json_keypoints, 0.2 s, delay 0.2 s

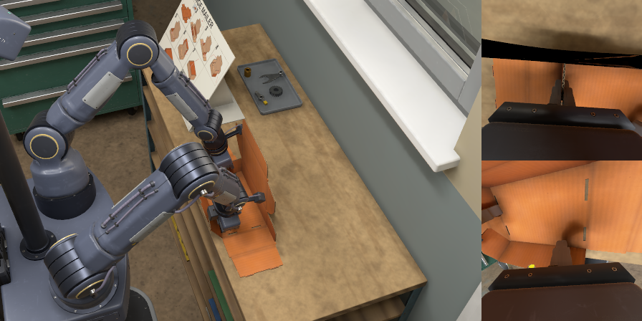R 446 -17 846, 0 34 -94, 0 -94 -34, 0. L 520 149 837, 24 0 -97, -1 -100 0, 3. Base. Camera 123 -951 2210, 25 62 -75, 94 -34 3
{"right": {"points": [445.7, -58.6, 958.8, 446.2, -7.9, 849.6, 446.2, -26.7, 842.7]}, "left": {"points": [490.5, 149.4, 953.3, 519.5, 137.8, 836.9, 519.8, 160.6, 836.9]}, "base": [0.0, 0.0, 0.000]}

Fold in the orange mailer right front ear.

{"right": {"points": [470.0, -96.8, 951.9, 478.1, -32.8, 850.2, 478.8, -50.5, 841.0]}, "left": {"points": [492.3, 149.4, 943.9, 521.1, 136.9, 827.4, 521.5, 161.4, 827.4]}}
